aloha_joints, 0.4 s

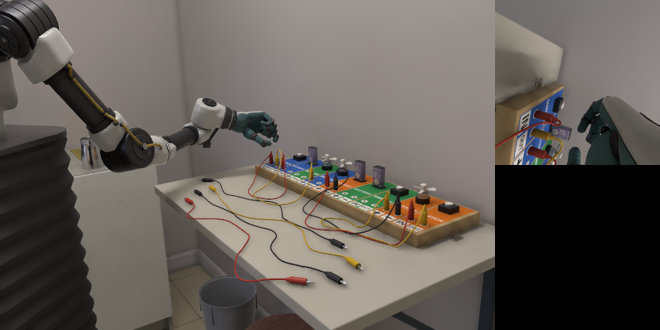R joints 24 15 68 -49 -58 3, 541 -519 961, -15 -87 -48, 98 -19 4, 12, tips 18 28 107, 18 66 108, 6 43 75, -10 41 65, -22 40 58. Torso joints 412. Base. Camera -669 -900 1261, 90 35 -28, 35 -94 -5
[0.421, 0.270, 1.192, -0.862, -1.007, 0.051, 0.12, 0.018, 0.028, 0.107, 0.018, 0.066, 0.108, 0.006, 0.043, 0.075, -0.010, 0.041, 0.065, -0.022, 0.040, 0.058, 0.412, 0.000, 0.000, 0.000]

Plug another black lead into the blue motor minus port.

[0.417, 0.273, 1.196, -0.860, -1.007, 0.053, 0.12, 0.017, 0.029, 0.107, 0.018, 0.066, 0.108, 0.006, 0.043, 0.075, -0.010, 0.040, 0.066, -0.021, 0.039, 0.060, 0.412, -0.004, -0.004, -0.034]
